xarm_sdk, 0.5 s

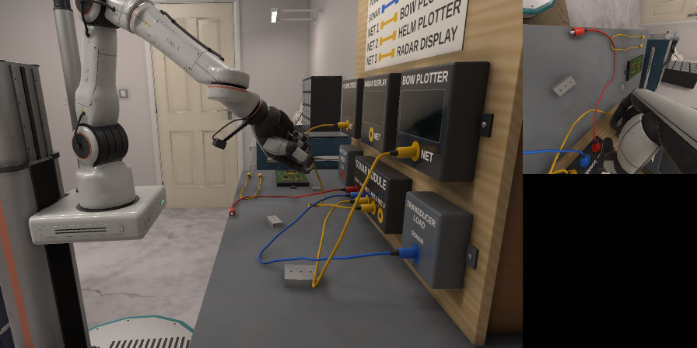R 616 -154 987, 80 -25 -54, 5 93 -36, 15, tips 24 41 154, 24 92 156, 9 62 105, -14 57 94, -30 56 84. Base. Camera 448 -959 1175, 5 97 -23, 100 -5 -1
arm.set_servo_cartesian([615.5, -153.9, 986.7, -146.2, 49.2, -156.0])
arm.set_gripper_position(91)
arm.move_thumb(24.1, 41.3, 154.4)
arm.move_index(24.3, 92.5, 156.4)
arm.move_middle(8.8, 62.0, 105.3)
arm.move_ring(-13.9, 57.1, 93.8)
arm.move_little(-30.3, 56.0, 83.8)
base.move(0.0, 0.0, 0.0)

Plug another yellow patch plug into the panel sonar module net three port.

arm.set_servo_cartesian([596.7, -145.0, 988.7, -146.6, 48.7, -156.3])
arm.move_thumb(24.3, 40.6, 154.2)
arm.move_index(24.1, 92.6, 156.3)
arm.move_middle(9.2, 62.2, 105.2)
arm.move_ring(-13.9, 57.1, 93.9)
arm.move_little(-30.0, 55.8, 83.7)
base.move(0.3, -0.1, 0.0)
